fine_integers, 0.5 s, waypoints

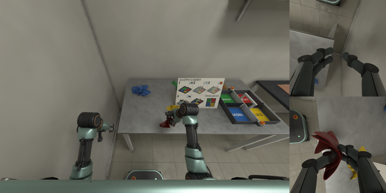R 475 -181 969, 28 20 -94, 96 -1 28, 0, tips 0 -9 144, 12 7 146, -12 9 145. L 385 247 986, 20 0 -98, -17 98 -4, 20, tips 0 19 146, 12 -18 146, -12 -18 146. Base. Head 0 49. Camera 131 0 1610, 66 0 -75, 0 -100 0
47511,-18064,96906,21301,21713,5317,0,0,-882,14434,1152,697,14586,-1152,859,14532,38527,24747,98624,-2548,29261,-276,2002,0,1943,14551,1151,-1759,14635,-1151,-1779,14639,0,0,0,2,8487

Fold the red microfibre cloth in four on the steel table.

48245,-18046,99324,22281,22430,3928,0,0,-478,14333,1152,314,14493,-1152,693,14454,38499,24757,98632,-2548,29262,-283,2002,0,1945,14546,1151,-1767,14630,-1152,-1787,14634,1,1,0,-4,8491
